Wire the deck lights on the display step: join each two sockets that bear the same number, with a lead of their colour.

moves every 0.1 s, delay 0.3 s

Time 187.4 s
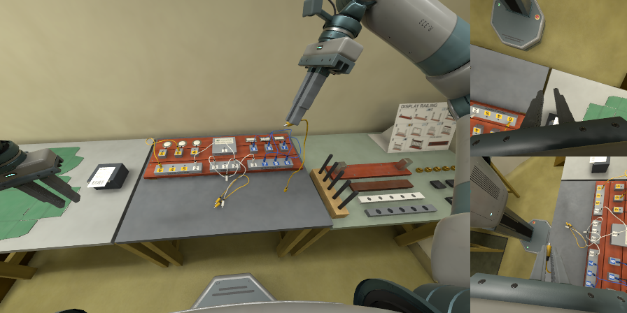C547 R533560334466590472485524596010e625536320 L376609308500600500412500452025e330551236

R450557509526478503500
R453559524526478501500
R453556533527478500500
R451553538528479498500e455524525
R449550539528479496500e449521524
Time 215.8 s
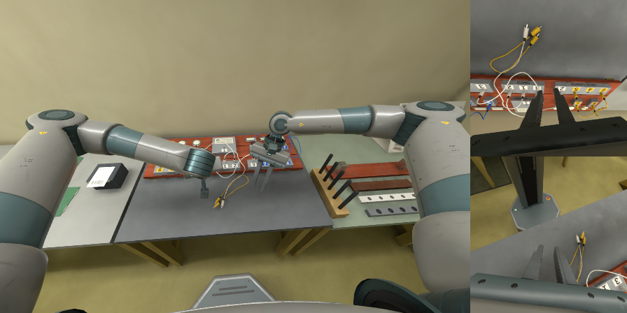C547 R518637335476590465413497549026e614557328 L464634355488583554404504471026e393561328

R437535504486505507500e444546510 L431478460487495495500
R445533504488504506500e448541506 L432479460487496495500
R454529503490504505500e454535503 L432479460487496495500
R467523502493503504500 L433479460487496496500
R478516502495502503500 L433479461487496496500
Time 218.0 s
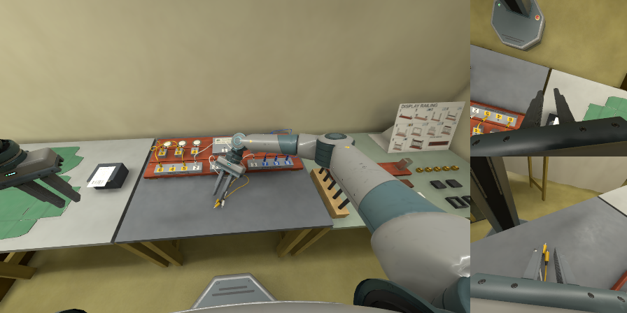C547 R478660339459571442418500558026e578588338 L377608308500600500412500452026e331551237

R503500500 L503499499
hold
hold
R502499499
hold
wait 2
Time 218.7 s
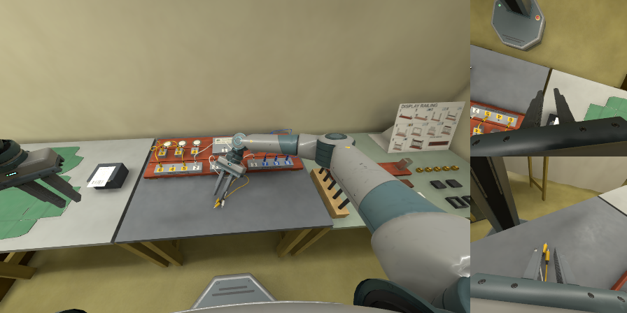C547 R479661339459571442418500558026e578588338 L377609308500600500412500452026e331551237

R500501500500499500489
R500503501500497500500
R500508501
R500511500500497500500
R500513499
R500513499
R501511499
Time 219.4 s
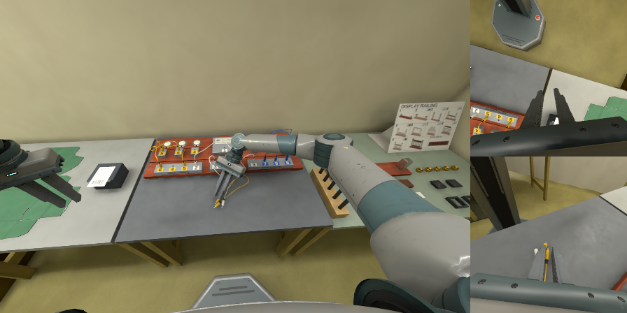C547 R479662340460571441417500556015e576589338 L377609308500600500412500452026e331551237

R501509499
R501506499
R501504499
hold
hold
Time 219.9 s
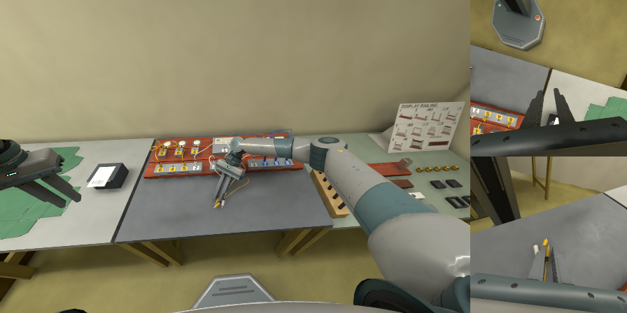C547 R479667340461571441416500555015e574592337 L377609308500600500412500452026e331551237

R501500499500500500485
hold
hold
hold
hold
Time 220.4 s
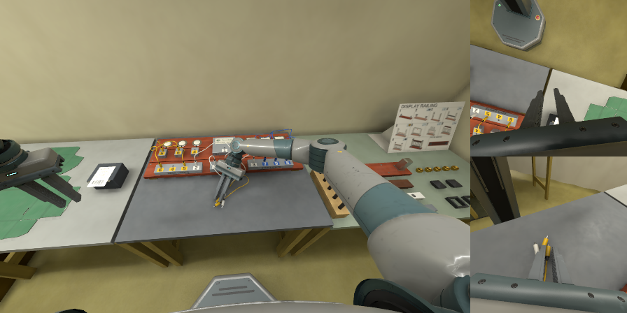C547 R479668340461571441416500555011e574592337 L377609308500600500412500452026e331551237

hold
hold
hold
hold
hold
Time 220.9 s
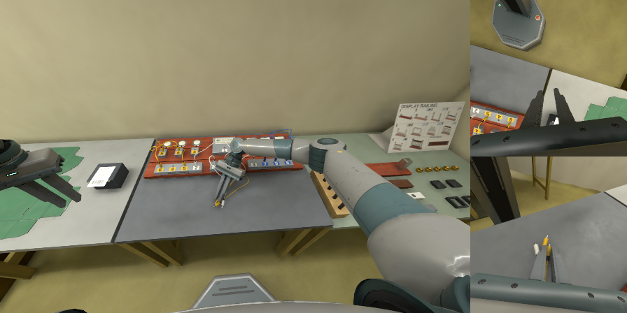C547 R479668340461570440416500555010e573592337 L377609308500600500412500452026e331551237

hold
hold
hold
hold
hold
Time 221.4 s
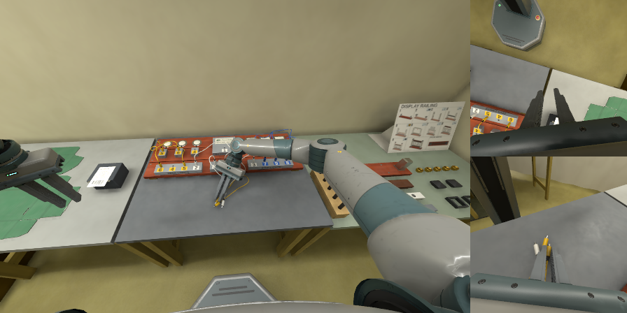C547 R479668340461570440416500555010e573592337 L377609308500600500412500452026e331551237

hold
hold
hold
hold
hold
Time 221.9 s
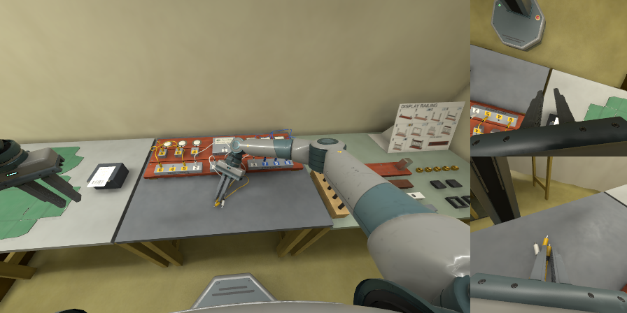C547 R479668340461570440416500555010e573592337 L377609308500600500412500452026e331551237

hold
hold
hold
hold
hold
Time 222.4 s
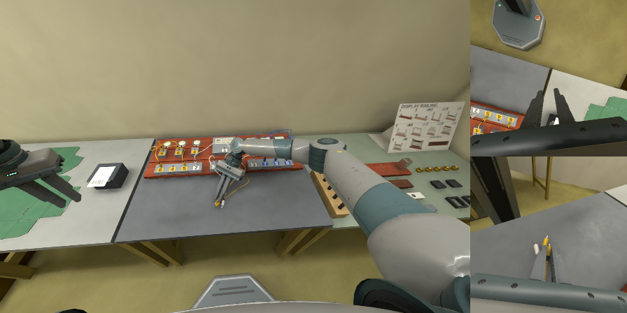C547 R479668340461570440416500555010e573592337 L377609308500600500412500452026e331551237

hold
hold
hold
hold
hold
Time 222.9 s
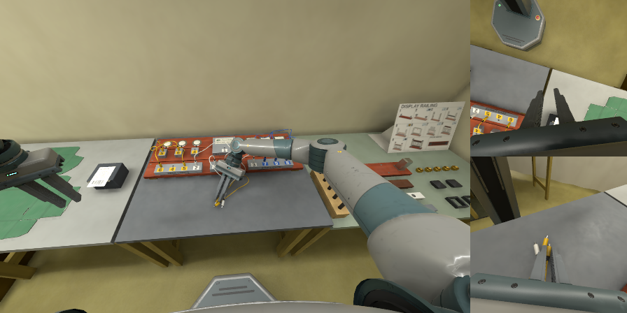C547 R479668340461570440416500555010e573592337 L377609308500600500412500452026e331551237

hold
hold
hold
hold
hold
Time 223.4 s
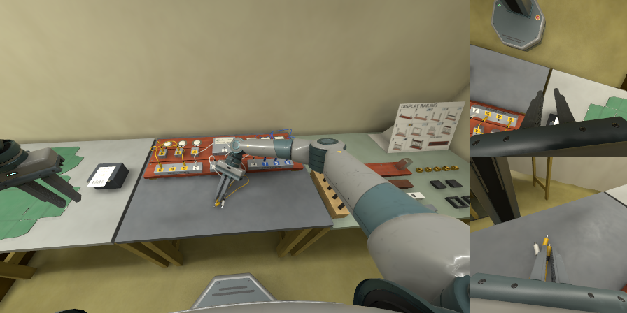C547 R479668340461570440416500555010e573592337 L377609308500600500412500452026e331551237

hold
hold
hold
hold
hold
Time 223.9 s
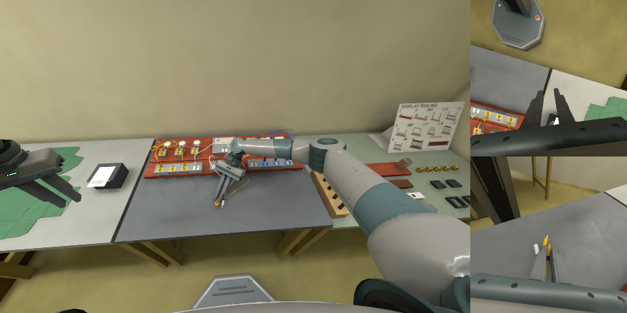C547 R479668340461570440416500555010e573592337 L377609308500600500412500452026e331551237

hold
hold
hold
hold
hold
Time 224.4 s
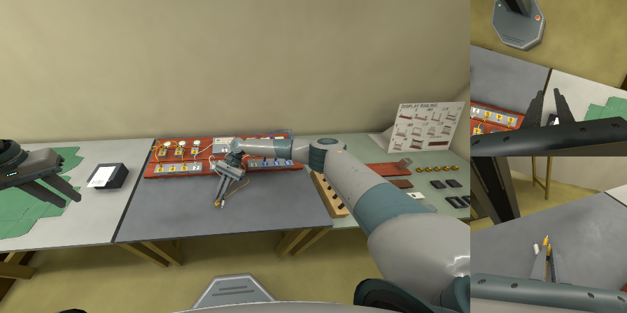C547 R479668340461570440416500555010e573592337 L377609308500600500412500452026e331551237

hold
R502490502501499501500
R505478505502498501500
R513462515505496503500
R521450523507494505500
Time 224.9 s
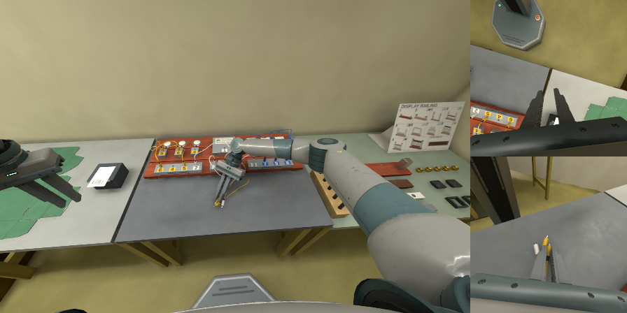C547 R479668340461570440416500555010e573592337 L377609308500600500412500452026e331551237

R524439521509492506500e524461507
R521431513510490507500e525456506
R516426500510490506500
R512424492510489506500
R508423485510489506500
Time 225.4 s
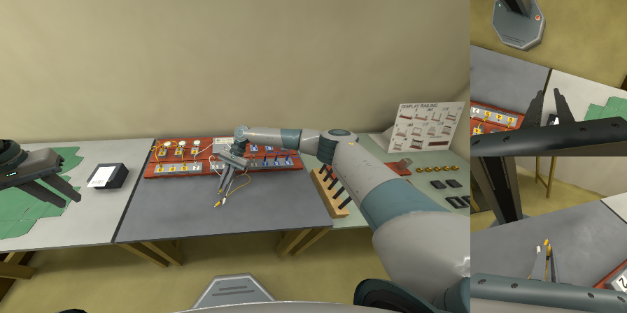C547 R484653346461573444413492550010e580583339 L377609308500600500412500452026e331551237

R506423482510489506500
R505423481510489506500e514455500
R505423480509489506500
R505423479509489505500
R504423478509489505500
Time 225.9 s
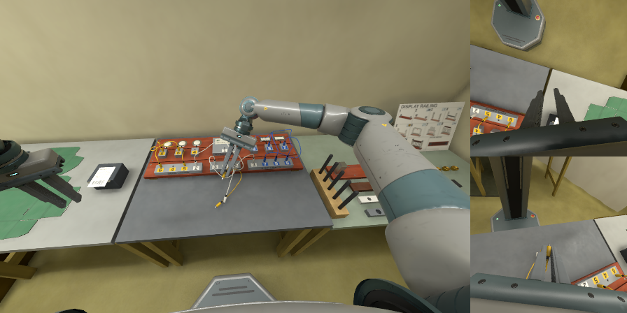C547 R489623344463578450408478534010e590565340 L377609308500600500412500452026e331551237

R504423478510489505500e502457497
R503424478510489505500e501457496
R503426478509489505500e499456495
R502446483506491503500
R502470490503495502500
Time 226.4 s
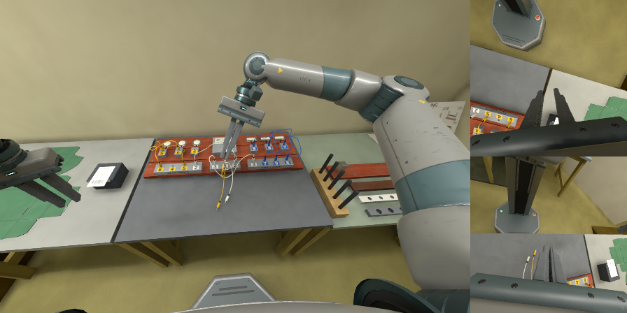C547 R490590335464583456407468515000e594545339 L377608308500600500412500452026e331551237

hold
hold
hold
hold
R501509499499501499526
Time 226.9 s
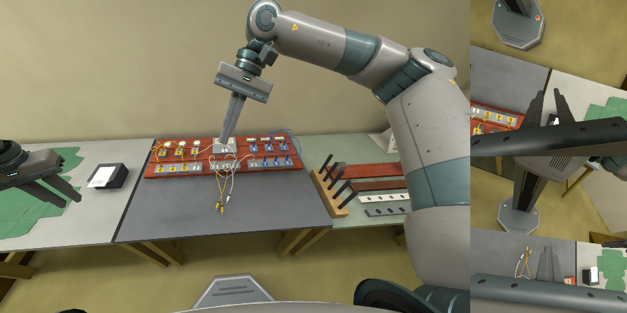C547 R490570330465585460407463502000e594534338 L377609308500600500412500452026e331551237

R501521501497502498500
R501540504494503497500
R502555507492505496500e496534506
R502567509491506495500e494538506
R502572509490506494500
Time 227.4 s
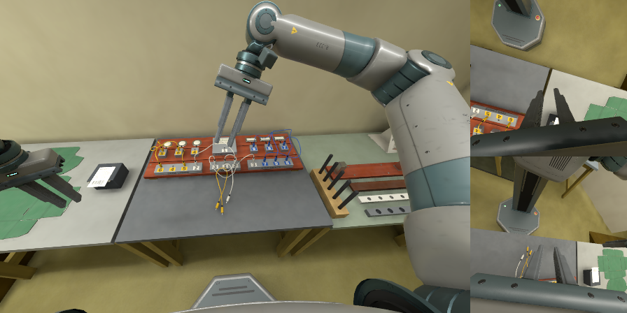C547 R490573330466585459407464503026e594535338 L377609308500600500412500452026e331551237

R501574508490506493500
R501574508490506493500
R501575508491506493500e486542503
R501575508491506493500
R502575508491506492500
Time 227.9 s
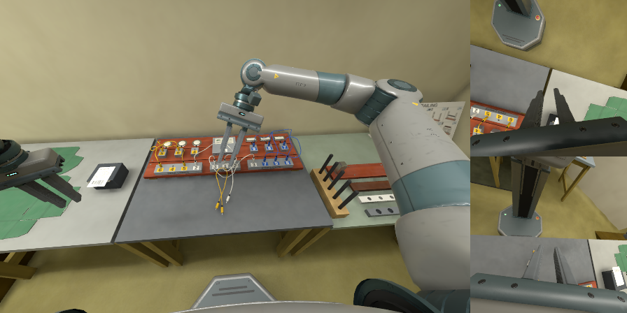C547 R490599334468581450405472515026e592551340 L377609308500600500412500452026e331551237

R501575508491506492500
R501574507491505492500
R501571506492505492500e473539498
R501563505493505493500e473534498
R501553504494504494500
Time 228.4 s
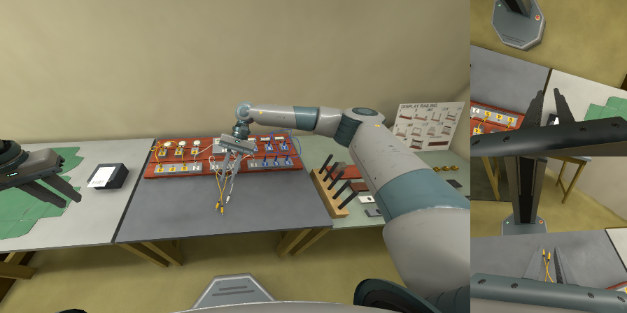C547 R491631338472576441405485526026e586570341 L377609308500600500412500452026e331551237

R501539503496503495500
R501528502
R501515501499501498500
hold
hold
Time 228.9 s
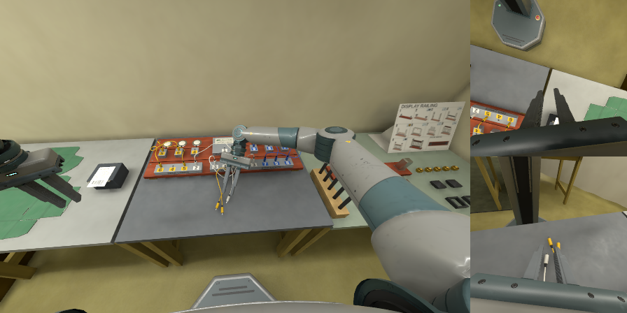C547 R491657340476571434406498533026e576584339 L377609308500600500412500452026e331551237

hold
hold
R501505499
R501512500
R501517500
R500518500501501500500
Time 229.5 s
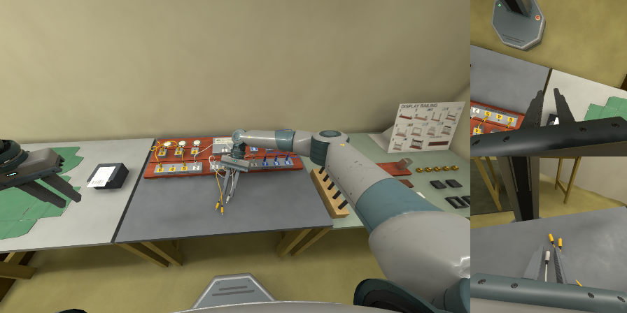C547 R491661340476571433406500534026e573586339 L377609308500600500412500452026e331551237

R501515500
R501511499
R501506499
hold
hold
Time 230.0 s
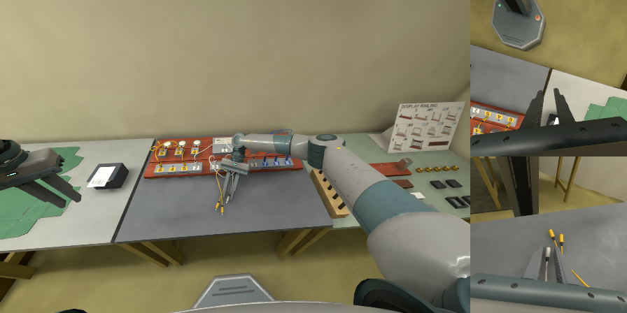C547 R491667341476571434406500534026e572590338 L377609308500600500412500452026e331551237

R501499500500500500474
hold
R501499499
hold
hold
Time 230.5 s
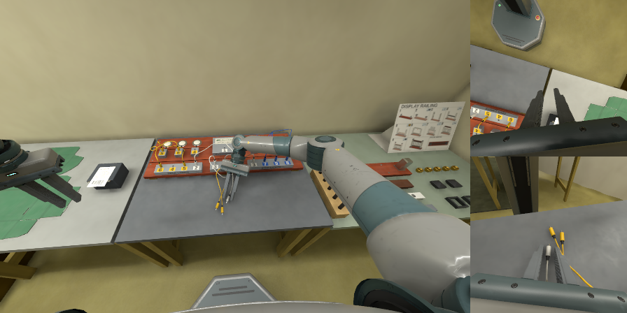C547 R491669341476571434406500534024e571591338 L377609308500600500412500452026e331551237

hold
R501491502501499501500
R501481505504499503500
R500465512510497508500
R499453519517494513500
R499444529523491517500e532461505
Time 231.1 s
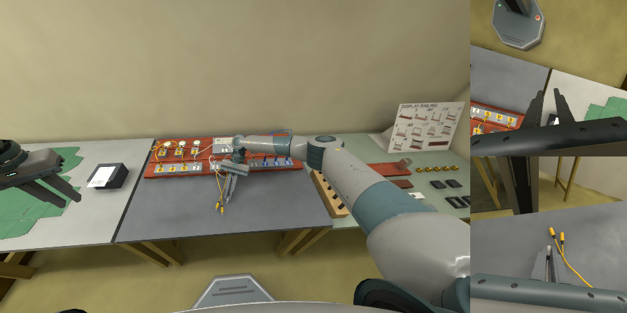C547 R491668341476571434406500534010e572591338 L377609308500600500412500452026e331551237

R498442537527489518500
R497445546530489517500
R496452552531488516500
R496459558532487514500
R496466561533487512500
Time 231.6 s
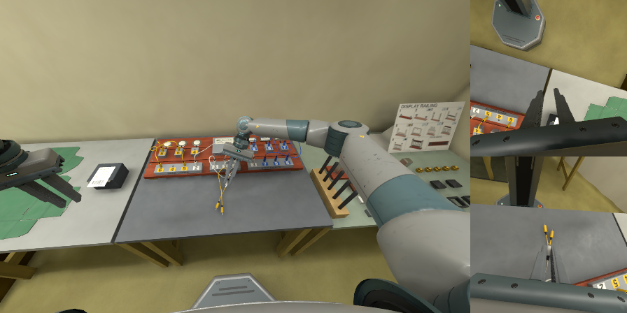C547 R490648352467582453406473520010e583578340 L377609308500600500412500452026e331551237

R497473564534487510500
R497479565534487509500e503488501
R496486565535486507500
R496493565535486504500
R496503564535487502500
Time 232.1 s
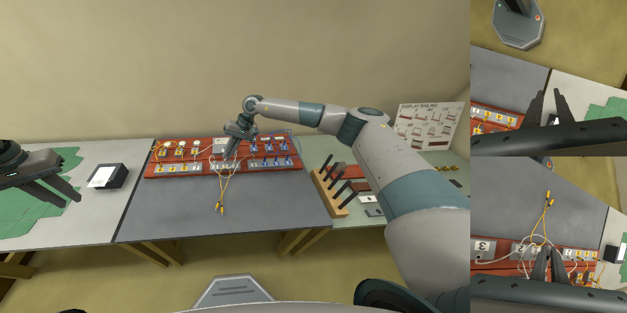C547 R488633377457589487412455485010e589567340 L377609308500600500412500452026e331551237

R495511562535488500500
R496524555535488499500
R497533545534489497500
R498539530529491497500
R499539517525493497500
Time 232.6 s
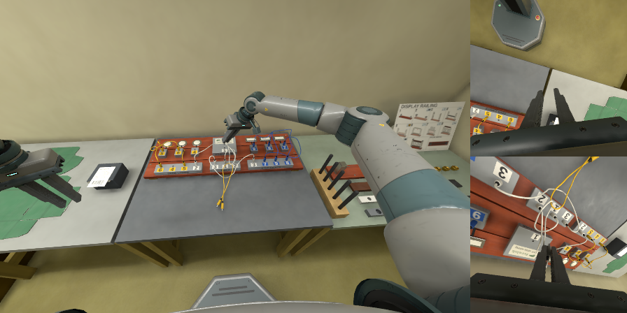C547 R486633404452585521420469448010e588567340 L377609308500600500412500452026e331551237

R499533506518495497500
R500525501513497497500
R500514499508498498500
hold
hold
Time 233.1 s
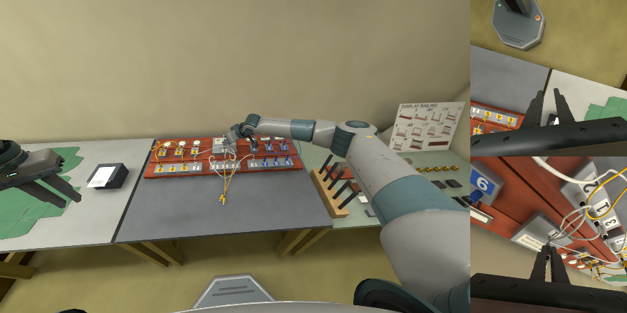C547 R485648415452575546427495432010e587577339 L377609308500600500412500452026e331551237

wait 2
R501500497
R500502495
R500503495
R501504497
R501502499
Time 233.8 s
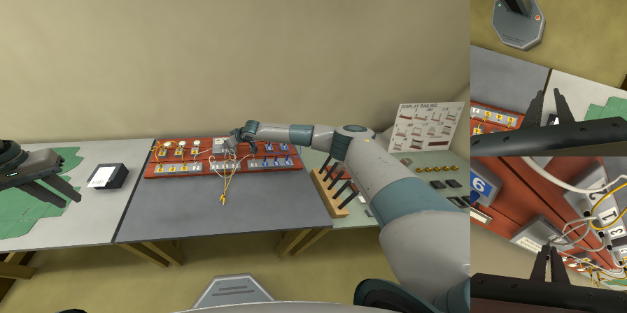C547 R485650415453573549428500431010e587580338 L377609308500600500412500452026e331551237

R501501501
R502500504
R503499508
R504499511
R504498512
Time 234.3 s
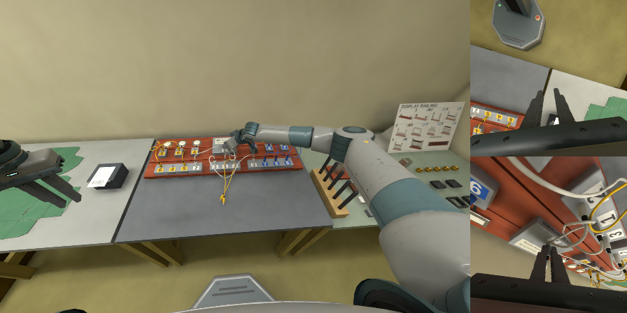C547 R485652414453573549428500431010e587581337 L377609308500600500412500452026e331551237

R504498512
R504498511
R503498506
R502499500
R499499492
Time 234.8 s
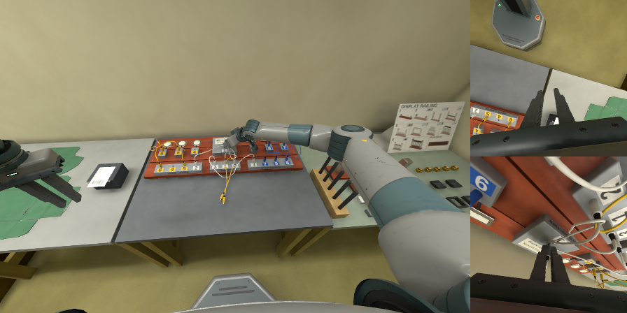C547 R486652419453574549428500431010e586581338 L377609308500600500412500452026e331551237

R498497487
R497495485
R497494486
R498495490
hold
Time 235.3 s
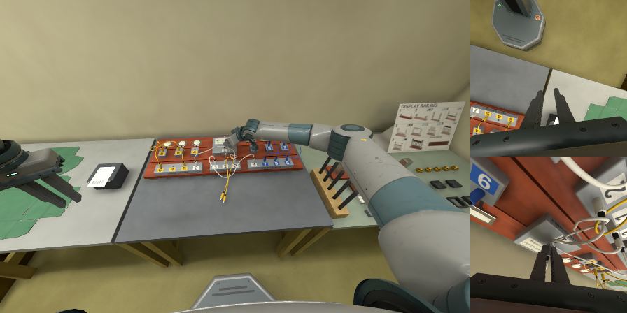C547 R486652418453573549428500431010e586580338 L377609308500600500412500452026e331551237

hold
hold
R501501499500500501500
R501503499500500502500
R501506499
R501508499
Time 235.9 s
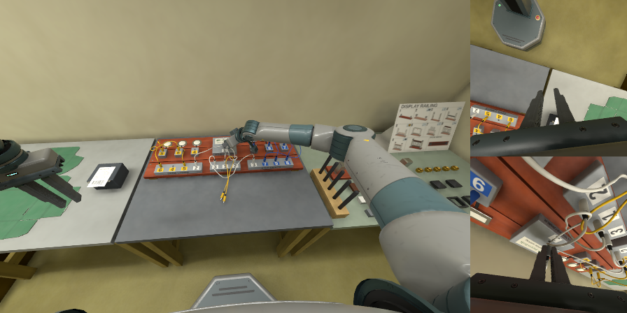C547 R485650415453573549428500431010e587580338 L377609308500600500412500452026e331551237

R502510499
R501511498
R502514498
R502517498
R502516498
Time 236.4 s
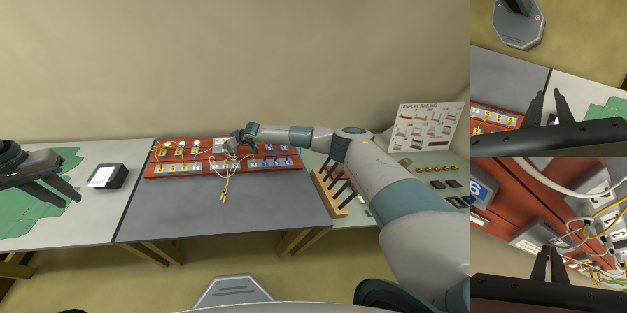C547 R485653415452572549428498431010e587582337 L377609308500600500412500452026e331551237

hold
R502510498
R502505498
R502502498
R501501498
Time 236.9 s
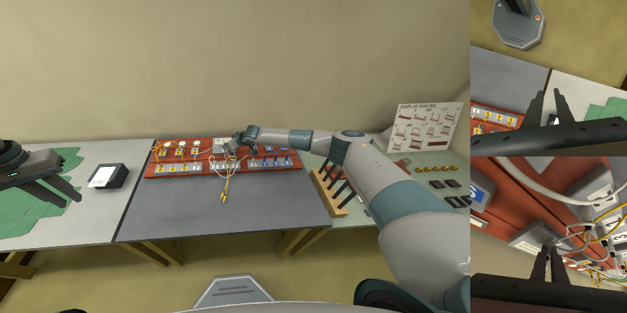C547 R485654416450571550428499431010e587585338 L377609308500600500412500452026e331551238

R501500498
hold
hold
R501497498
R502493498
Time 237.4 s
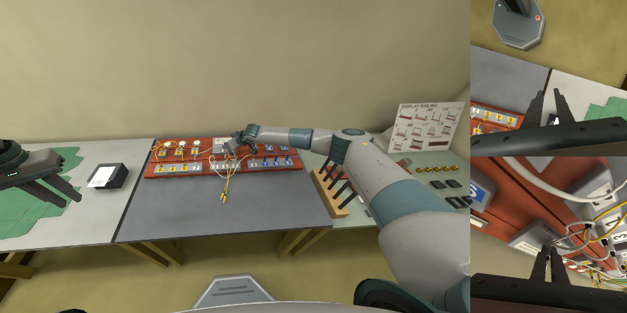C547 R485654415451572549428498431010e587583337 L377609308500600500412500452026e331551237

R502489498
R502486498500501500500
R501485498500504500500
R501484499499509499500
R500483499498517499500
R500484499497525498500
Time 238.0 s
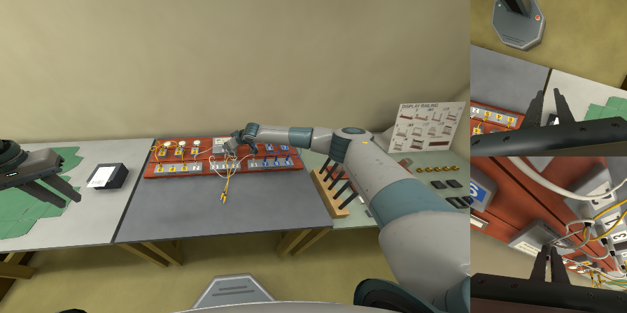C547 R485654415452573548428498431010e587582337 L377609307500600500412500452026e331551236

R499495499495532497500
R499496501496537496500
R499495501498539496500
R500494499500539497500
R501497498502539497500
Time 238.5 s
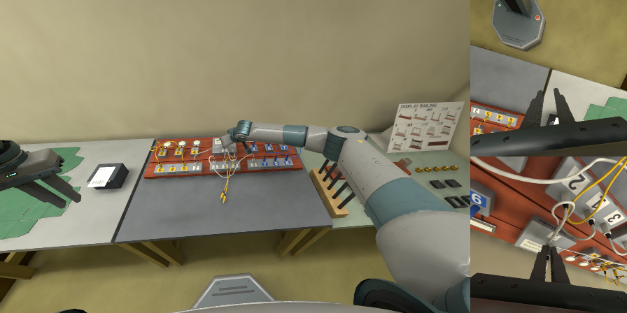C547 R485649415468577555412498452010e581582339 L377609308500600500412500452026e331551237

R501500498504538497500
R500503498506537498500e435505498
R500504498508535498500e438499496
R500504497508531498500e442493495
R501502497508525498500e449491495
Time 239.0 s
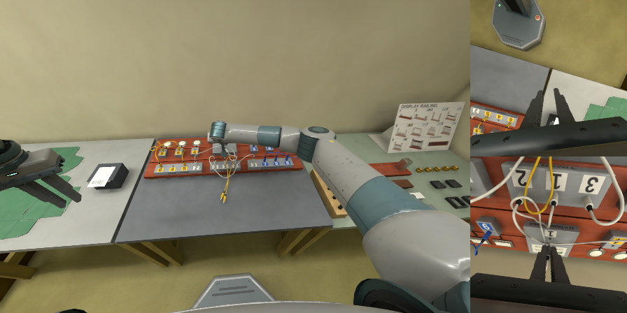C547 R485648416505578563400501506010e560584341 L377609308500600500412500452026e331551237

R501501497507519499500
R501500498505513499500e471494495
R501500498503507500500
hold
hold
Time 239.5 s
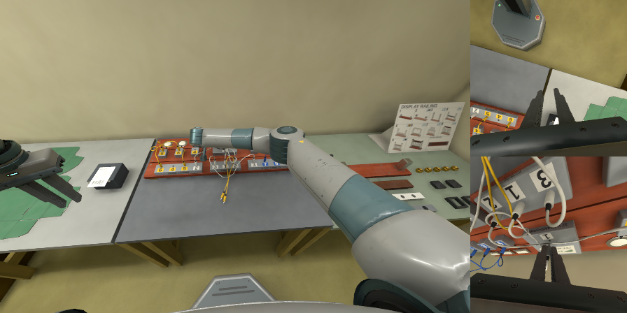C547 R485650415534570562412501547010e538583340 L377609308500600500412500452026e331551237

hold
R501500500496500503500
R501501500493500505500
R501501500493500505500
R501502500
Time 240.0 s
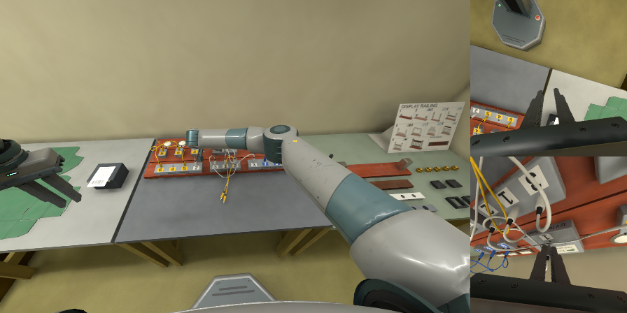C547 R484650415538569562415500552010e535581339 L377609308500600500412500452026e331551237

R501504499
R501507499
R500509498
R500511498
R500514498
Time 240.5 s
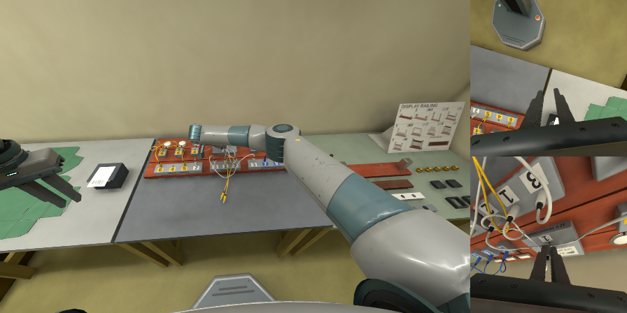C547 R485652415534575557415500552010e536581340 L377609308500600500412500452026e331551237

R501517498499500500500
R501517498
R501515498
R501509498
R501503499
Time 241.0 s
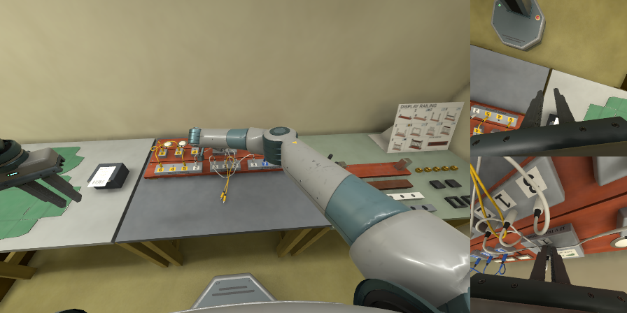C547 R484654416536573559415500552010e534583340 L377609308500600500412500452026e331551238

R501501499
R501499499
hold
hold
R501495499498500502500
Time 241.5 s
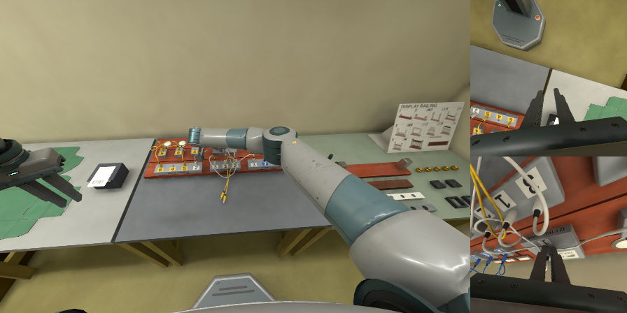C547 R484654415536574557415500552010e534582339 L377609308500600500412500452026e331551238

R501491499497500503500
R501487499497500503500
R501485498
R501487498
R501491497
